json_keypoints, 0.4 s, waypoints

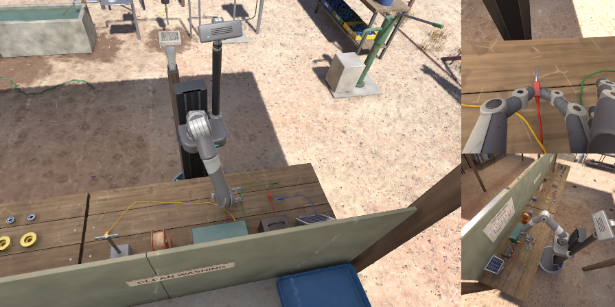R 439 49 61, -57 15 -81, 25 97 0, 8, tips 0 -19 175, 30 113 167, 0 13 177, -30 115 165. Camera 1230 -258 1554, -57 24 -79, 32 94 6
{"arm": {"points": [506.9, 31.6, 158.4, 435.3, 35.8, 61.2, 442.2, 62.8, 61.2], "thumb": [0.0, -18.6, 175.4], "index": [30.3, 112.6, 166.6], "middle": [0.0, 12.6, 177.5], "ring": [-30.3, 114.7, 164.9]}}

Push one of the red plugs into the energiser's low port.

{"arm": {"points": [500.8, 45.4, 172.7, 434.3, 19.4, 75.7, 429.6, 38.9, 75.7], "thumb": [0.0, 8.2, 162.5], "index": [30.3, 99.6, 174.7], "middle": [0.0, -26.2, 154.6], "ring": [-30.3, 102.3, 173.1]}}
